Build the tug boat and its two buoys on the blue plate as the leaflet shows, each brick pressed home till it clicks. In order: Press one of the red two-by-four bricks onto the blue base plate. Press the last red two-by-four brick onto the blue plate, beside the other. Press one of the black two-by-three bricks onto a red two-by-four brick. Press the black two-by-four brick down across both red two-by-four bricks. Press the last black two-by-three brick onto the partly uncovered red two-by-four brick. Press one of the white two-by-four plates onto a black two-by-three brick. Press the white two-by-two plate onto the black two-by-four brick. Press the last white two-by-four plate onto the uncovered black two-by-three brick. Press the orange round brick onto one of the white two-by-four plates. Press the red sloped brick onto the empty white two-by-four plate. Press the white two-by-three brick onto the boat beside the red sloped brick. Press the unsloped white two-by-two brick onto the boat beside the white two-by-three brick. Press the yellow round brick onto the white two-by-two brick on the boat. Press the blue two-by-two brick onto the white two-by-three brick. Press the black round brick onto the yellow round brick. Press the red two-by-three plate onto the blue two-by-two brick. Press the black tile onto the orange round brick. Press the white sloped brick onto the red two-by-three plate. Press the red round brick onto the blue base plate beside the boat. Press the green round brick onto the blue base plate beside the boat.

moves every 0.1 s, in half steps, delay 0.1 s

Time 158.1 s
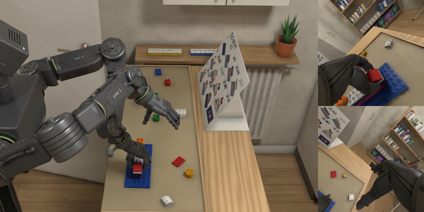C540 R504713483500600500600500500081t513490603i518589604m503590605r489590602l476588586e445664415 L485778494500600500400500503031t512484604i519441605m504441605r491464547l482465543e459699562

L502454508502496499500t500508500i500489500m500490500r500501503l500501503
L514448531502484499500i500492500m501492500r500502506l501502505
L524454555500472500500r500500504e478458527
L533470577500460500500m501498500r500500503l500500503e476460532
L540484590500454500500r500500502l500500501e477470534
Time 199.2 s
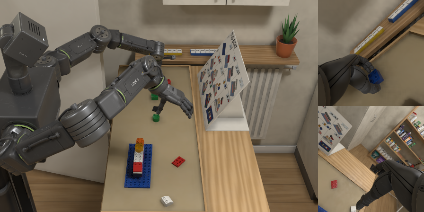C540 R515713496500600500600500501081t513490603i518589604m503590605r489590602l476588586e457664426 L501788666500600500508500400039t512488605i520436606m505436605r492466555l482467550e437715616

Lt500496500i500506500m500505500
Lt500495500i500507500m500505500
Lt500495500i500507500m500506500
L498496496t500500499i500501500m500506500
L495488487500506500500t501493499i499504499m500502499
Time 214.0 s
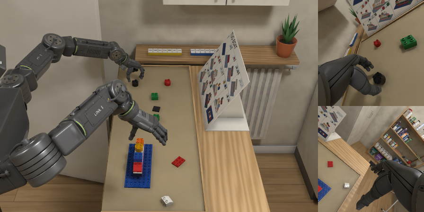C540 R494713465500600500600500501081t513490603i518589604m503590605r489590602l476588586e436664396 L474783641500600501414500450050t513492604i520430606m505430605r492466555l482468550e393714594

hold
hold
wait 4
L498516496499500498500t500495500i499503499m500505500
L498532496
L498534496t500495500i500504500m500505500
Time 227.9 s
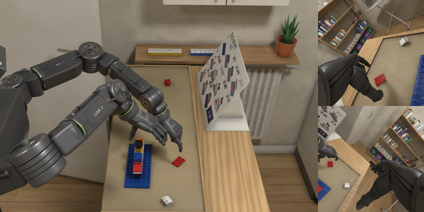C540 R494713464500600500600500501081t513490603i518589604m503590605r489590602l476588586e436664396 L516771513500600500417500555043t513498601i513421603m505463562r492467555l482467550e436708568

L537586497502520499500t500496495i500507494
L526572498500516500500t500494498i500505500m500500499r500500499
L515556499t500501499i500500498m500500501r500499500
L504534500t500498500i500501499m501500500
Lt501491499i502509497m500500498r500500499l500500499
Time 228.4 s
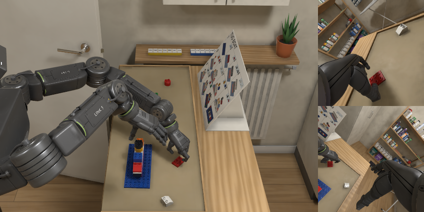C540 R494713464500600500600500501081t513490603i518589604m503590605r489590602l476588586e436664396 L522786513499600500423499564029t512489592i513432593m505463562r492466555l482467550e441719561

Lt502482496i503517494r500500497l500500498
Lt500502499i500499498m500500501r500500501l500500501
Lt500508499m500500502l500500501
Lr500500502
Li499496501
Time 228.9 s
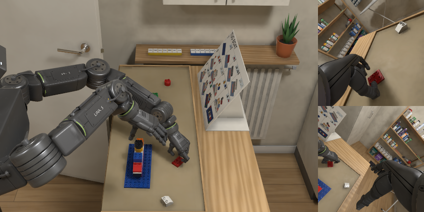C540 R494713464500600500600500501081t513490603i518589604m503590605r489590602l476588586e436664396 L522787513500600500423500564024t513486591i513435591m505463562r492466555l482467550e442721560

hold
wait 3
L498516496
L499532494
L499538494e505520484
L497530495501500497500e505514488
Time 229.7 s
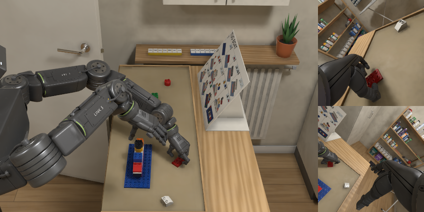C540 R494713464500600500600500501081t513490603i518589604m503590605r489590602l476588586e436664396 L522790512500600500423500564028t513489590i513433592m505463562r492466556l482467550e442722559

L496518497e504508491
hold
hold
hold
hold
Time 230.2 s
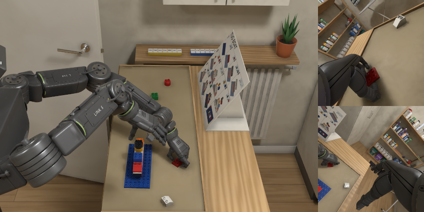C540 R494713464500600500600500501081t513490603i518589604m503590605r489590602l476588586e436664396 L522794512501600500423500564028t513489590i513433591m505463562r492466556l482467550e442724558

L497502499t500498500i500503500
L497504499t500495500i500505500
hold
Li501505500
Lt501498500i501505500
Lt501498500
Li500504501
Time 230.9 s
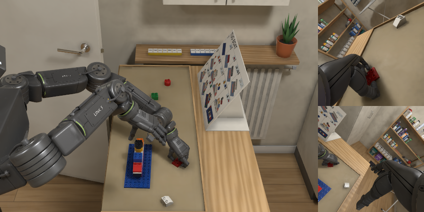C540 R494713464500600500600500501081t513490603i518589604m503590605r489590602l476588586e436664396 L522794512501600500423501564021t513484590i514438591m505463562r492466556l482467550e442724558

Lt500497500i500504501
Lt500496500i500504501
Lt500497500i500502500m500500499r500500499
L497494499t500494499i501506498m500500497r500500497l500500498
L497486499t501491497i502509496
L497476499m500500497l501500498
L495466498t501489497i502511496m500500497r500500498l501499498
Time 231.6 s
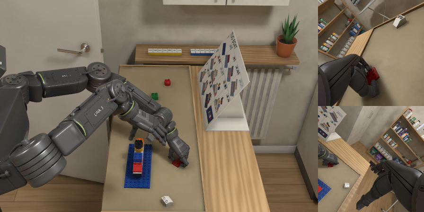C540 R494713464500600500600500501081t513490603i518589604m503590605r489590602l476588586e436664396 L522793512501600500423500564016t514482591i514442591m505463560r492466553l482467548e442724558

L486456494500494500500r500500498
L475448490500488500500m500500497r500500498l500500498
L462442488500480500500r500500498l500500498
L450440485500476500500e484436531
L441440481500470500500t501489496m500500498r500500498l500500498
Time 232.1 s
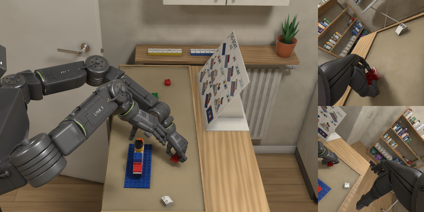C540 R494713464500600500600500501081t513490603i518589604m503590605r489590602l476588586e436664396 L520785511501600500420500560016t514482591i515442591m505463556r492466551l482466545e441717562

L435440479498468501500
L433440478499466503500
L431440479499466503500i501510496m500499498r500499499l500499499
L431442479501466502500
L430442478500466500500
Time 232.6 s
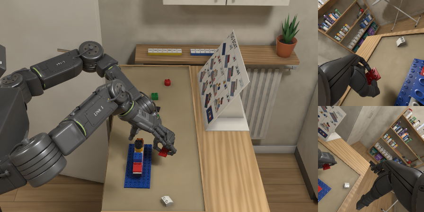C540 R494713464500600500600500501081t513490603i518589604m503590605r489590602l476588586e436664396 L509774508501600500410501543016t514482591i515442591m505463554r492466549l482466544e436706569

L430442478500466500500
L429442476500466500500r499499499e489468505
L423448477501462502500
L420458476501460502500
L433486478501468502500
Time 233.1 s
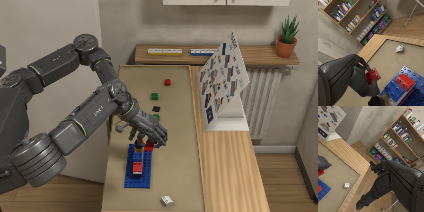C540 R494713464500600500600500501081t513490603i518589604m503590605r489590602l476588586e436664396 L493762503501600500402501518017t514482591i514442591m505462552r491465547l482465543e432700572

L454512485501478502500
L476526492
L489528497
hold
L496508497
